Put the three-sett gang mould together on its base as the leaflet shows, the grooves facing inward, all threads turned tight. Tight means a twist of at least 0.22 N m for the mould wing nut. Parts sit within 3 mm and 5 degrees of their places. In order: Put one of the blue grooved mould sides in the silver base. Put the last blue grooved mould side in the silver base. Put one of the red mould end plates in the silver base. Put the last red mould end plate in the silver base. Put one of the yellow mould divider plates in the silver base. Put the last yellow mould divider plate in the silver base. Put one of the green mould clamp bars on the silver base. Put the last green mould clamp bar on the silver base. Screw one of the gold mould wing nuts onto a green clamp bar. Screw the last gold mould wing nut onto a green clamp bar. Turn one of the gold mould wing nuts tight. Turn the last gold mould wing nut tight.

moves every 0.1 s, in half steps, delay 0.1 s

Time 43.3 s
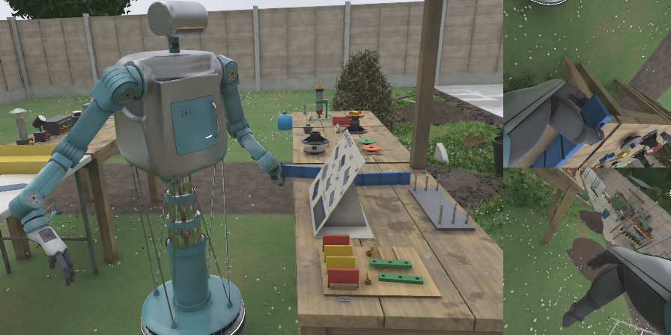C519 R358661504500600500576500435096t515488623i521606624m504606625e342594585 L530658696542500591500400500059t516490625i522416625m505415626e481606706

Li499496500m500495500
Lt500502500i500501500m500501500
hold
hold
hold
L493500485t500498500i500502500m500503500
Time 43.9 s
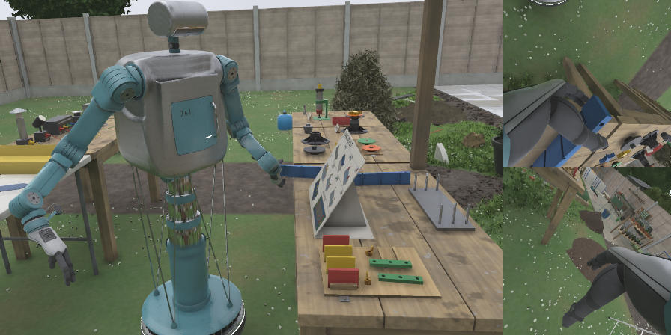C519 R358661504500600500576500435096t515488623i521606624m504606625e342594585 L530658696542500591500400500078t515500625i521406626m505407625e481606706

L487500471t500492500i500508500m500508500
L482500462t500489500i500511500m500512500
L483498464t499489500i500511500m500512500
L489484478490500503500t499489500i500511500m500512500
L498472492479498508500t500490500i500512500m500512500
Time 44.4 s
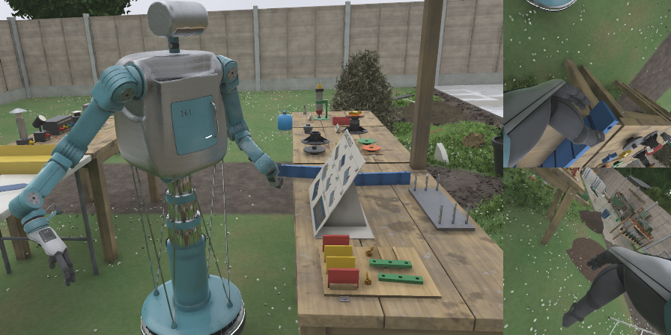C519 R358661504500600500576500435096t515488623i521606624m504606625e342594585 L527658688542501591500400501054t515489625i521419626m505420625e480608702

L503464501473498509500t500491500i500511500m500505500
L505464501471498510500t500492500i500506500m500505500
L510466501470498511500t500497500i500503500
L514466501468496512500m499500500
L520468502466498513500t501493498i500505498m500503499
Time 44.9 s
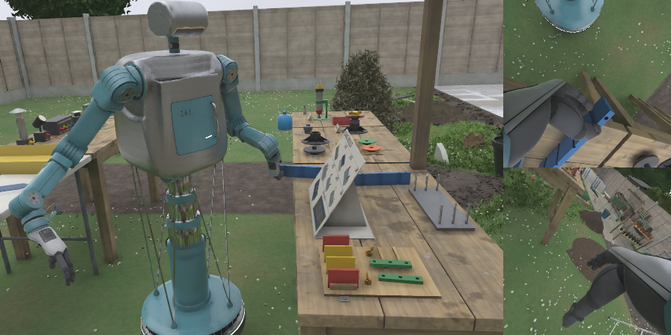C519 R358661504500600500576500435096t515488623i521606624m504606625e342594585 L528650688539529588509404527032t515478625i521431626m505430625e479604710

L524472502466498513500t500498500i500500499m500501500e496490516
L529474501466496513500i500499500
L533476501464496515500
L539478502462496514500
L543480505462496514500
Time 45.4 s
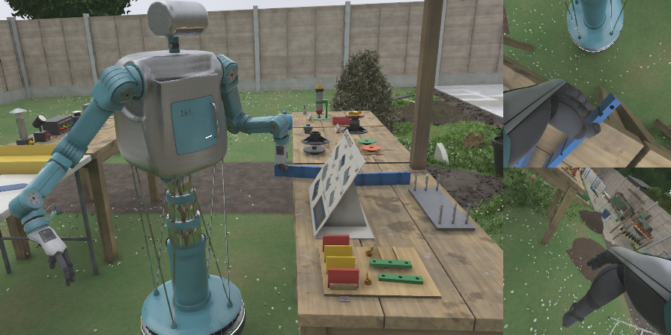C519 R358661504500600500576500435096t515488623i521606624m504606625e342594585 L535644688531560574520420557030t515476625i521431625m504431625e479602714

L544484504462498514500
L549488503462498514500e535482516
L550490502463496513500e547470528
L551492504464496515500e546474521
L549496503464498515500
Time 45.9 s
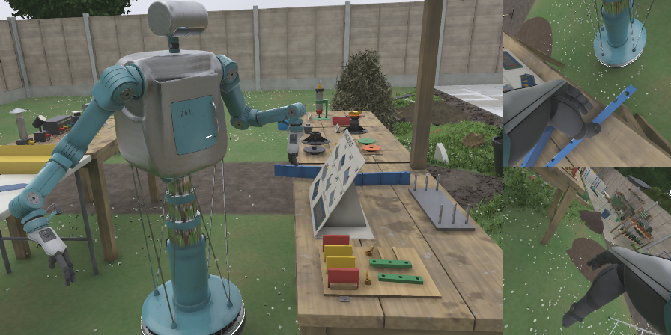C519 R358661504500600500576500435096t515488623i521606624m504606625e342594585 L547641688520585549526447581030t515476625i521431625m504431625e487598717

L547498504463498513500
L544500504466496513500
L542502503466496513500
L535506504467498511500
L528508504470498509500
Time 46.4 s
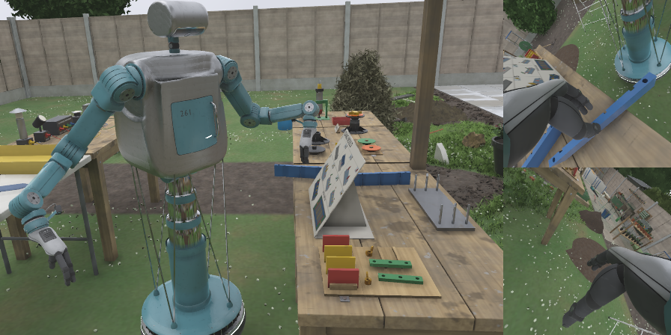C519 R358661504500600500576500435096t515488623i521606624m504606625e342594585 L559642688507598520528479594030t515476625i521431625m504431625e497596716

L521508504473498509500
L514510503476498510500
L508508502
L503502501496500500500
L500500500500500500500
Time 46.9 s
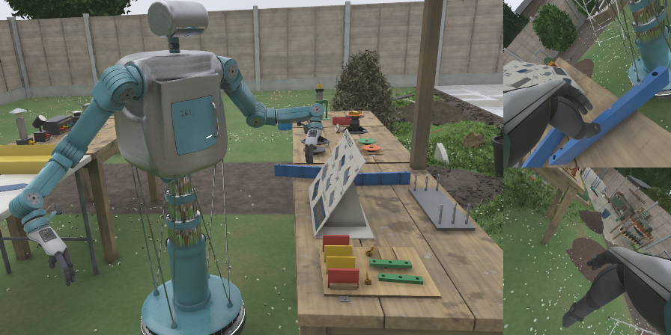C519 R358661504500600500576500435096t515488623i521606624m504606625e342594585 L563644688500600500527500596030t515476625i521431625m504431625e503595713

hold
hold
hold
L498512501
L499528503
L499538503
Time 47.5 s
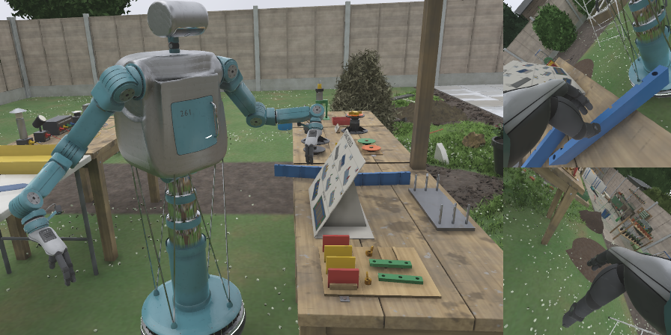C519 R358661504500600500576500435096t515488623i521606624m504606625e342594585 L562644688500600500527500596030t515476625i521431625m504431625e503595713

L500538500
L500534500
L500528500
L498516501
hold
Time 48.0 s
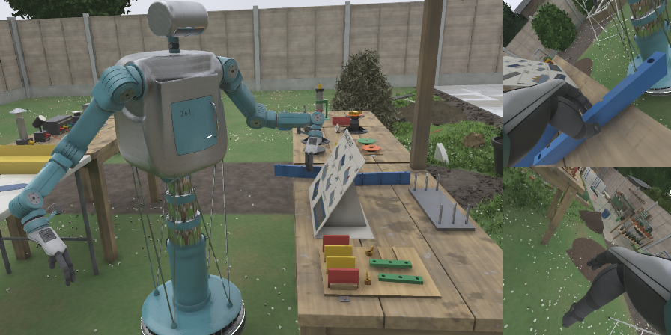C519 R358661504500600500576500435096t515488623i521606624m504606625e342594585 L562654688500600500527500596030t515476625i521431625m504431625e504596711

L500500500
hold
hold
Lt500494500i500504500m500505500
hold
Lt500494500i500504500m500505500
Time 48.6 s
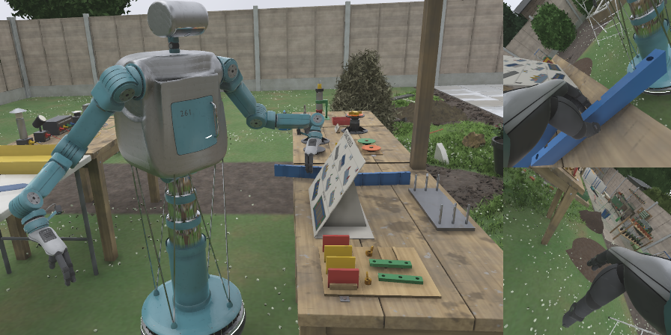C519 R358661504500600500576500435096t515488623i521606624m504606625e342594585 L562654688500600500527500596025t515473625i521433625m504433625e504596711

Lt500495500i500504500m500505500
Lt500495500i500504500m500505500
Lt500495500i500504500m500505500
Lt500495500i500505500m500500499
Lt500498499i500501500m500502499
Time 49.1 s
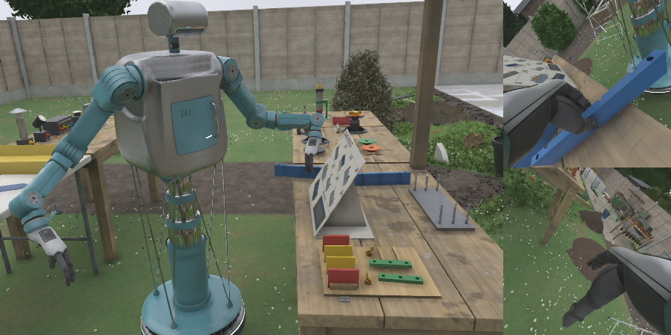C519 R358661504500600500576500435096t515488623i521606624m504606625e342594585 L562654688500600500527500596013t515467625i521438625m504439626e504596711

Lt501483494i499509497m500507497
Lt503469485i499519491m500512495
Lt505460478i499526487m500515493
Li499525488m501515493
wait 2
L500480500500496500500
L499460503500494500500
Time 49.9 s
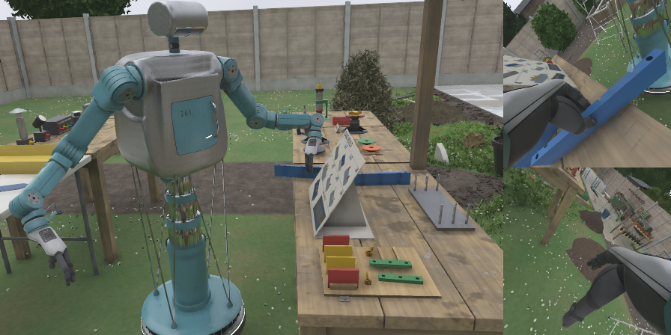C519 R358661504500600500576500435096t515488623i521606624m504606625e342594585 L562654688500600500527500596009t515464624i521440625m505439625e504596711

L503436510500488500500
L505418520500480500500
L506408529500472500500
L506408534500468500500e482478539
L507408535500466500500e484474540
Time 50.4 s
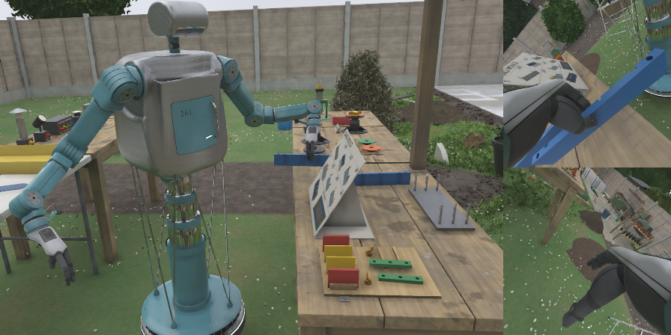C519 R358661504500600500576500435096t515488623i521606624m504606625e342594585 L563638692500600500513500599009t515464624i521440625m505439625e500594716

L507412535500468500500e486466543
L506422529500474500500e491470536
L506434525500480500500e496478524
L504450519500486500500e499486514
L504462514500490500500e499484514
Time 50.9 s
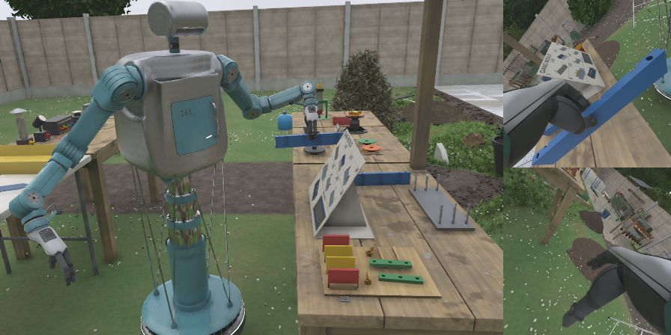C519 R358661504500600500576500435096t515488623i521606624m504606625e342594585 L565618700500600500487500599009t515464624i521440625m505439625e497587725

L501478506e497488511
Le499492505
hold
hold
hold
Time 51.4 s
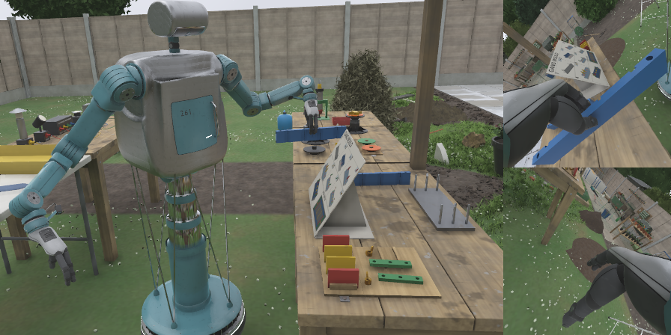C519 R358661504500600500576500435096t515488623i521606624m504606625e342594585 L565613702500600500483500598009t515464624i521440625m505439625e497585727

hold
B501503497
B504510490
B507521479
L504498502 B511531468
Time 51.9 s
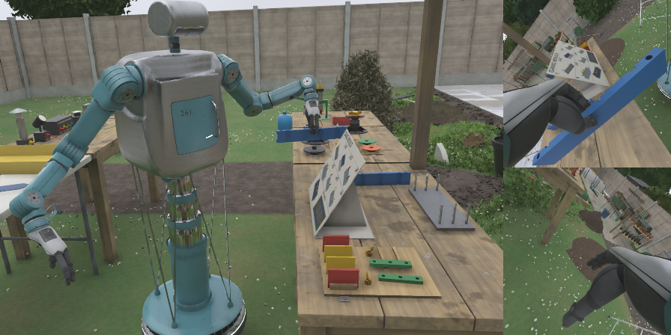C519 R357662505500600500575500434096t515488623i521606624m504606625e343594587 L567613701500600500484500599009t515464624i521440625m505439625e500585727

B514540459
B517548451
B520554445
B522558440
B523560438
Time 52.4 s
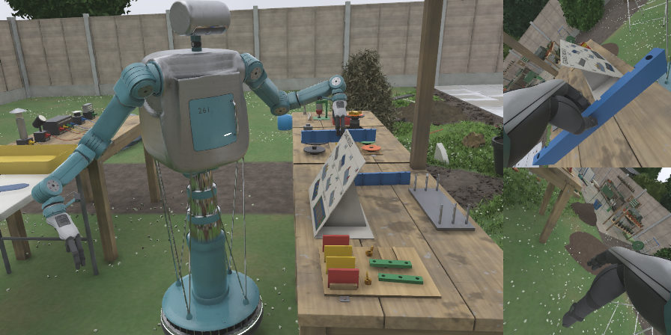C519 R359661529500600500563500422096t515488623i521606624m504606625e358594612 L598613688500600500500500600009t515464624i521440625m505439625e536585724

B523560438
L499496499 B523559439
B521555443
Lt506463479m500516492 B519549449
B516542456
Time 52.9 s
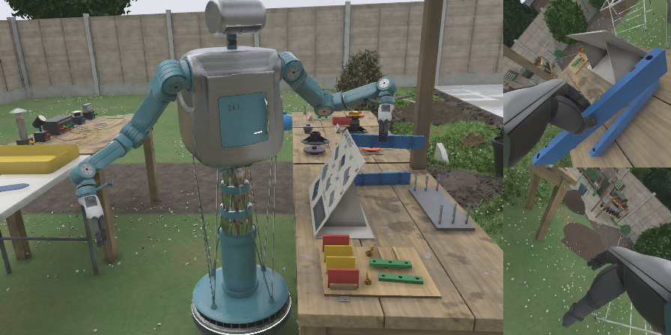C519 R368661562500600500543500410096t515488623i521606624m504606625e386594642 L637614660500600501524500597009t515464624i521440625m505439625e585585710

B512534465
B508524475
B504514486
hold
hold
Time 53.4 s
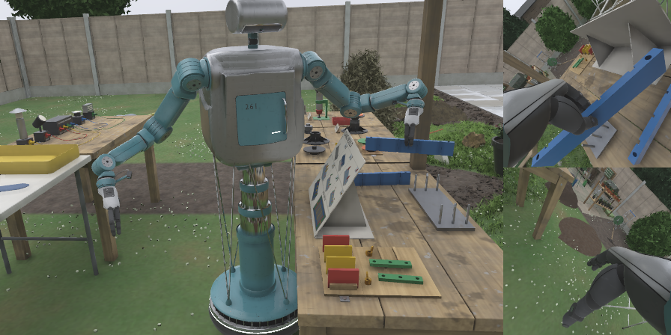C519 R375661577500600500532500405096t515488623i521606624m504606625e403594655 L655614643500600501535500594009t516464624i521439625m505439625e609585699

hold
hold
hold
hold
hold
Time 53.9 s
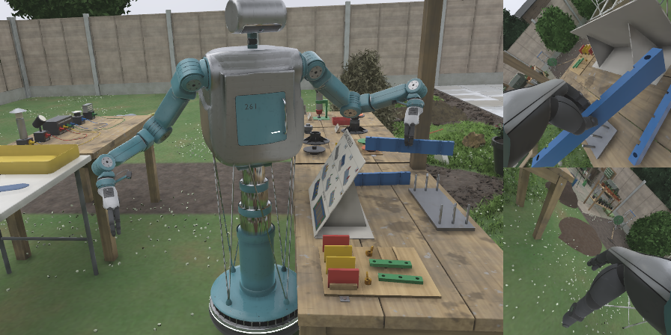C519 R375661577500600500532500405096t515488623i521606624m504606625e402594655 L654614643500600500535500594009t516464624i521439625m505439625e608585699

Le501494507
Le506476523
Le511458535
Le511450538
Le513448534
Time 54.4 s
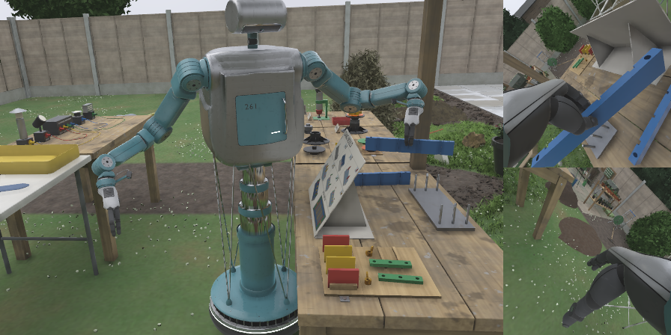C519 R375661577500600500532500405096t515488623i521606624m504606625e402594655 L654614643500600501535499594009t516464624i521439625m505439625e609580703

Le513448530
Le514448525
Lt504463480i499526487e513446523
Le511450517
Le509466509
